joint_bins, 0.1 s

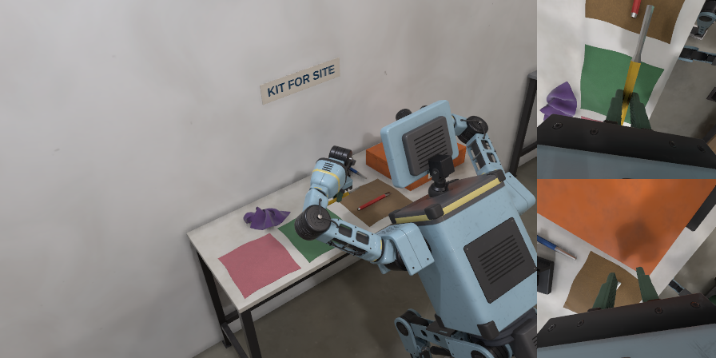R joints 153 33 -82 99 -73 110 -66, 507 -164 157, 11 -9 -99, -71 -70 -1, 34. L joints -2 129 74 112 -60 97 -29, 451 245 170, 13 1 -99, -99 -4 -13, 14. Torso joints 215. Base. Camera -639 1034 1213, 75 -35 -56, -49 -86 -13

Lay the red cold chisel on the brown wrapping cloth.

128 128 128 128 128 128 128 78 124 139 132 127 123 121 137 1 128 128 128 128
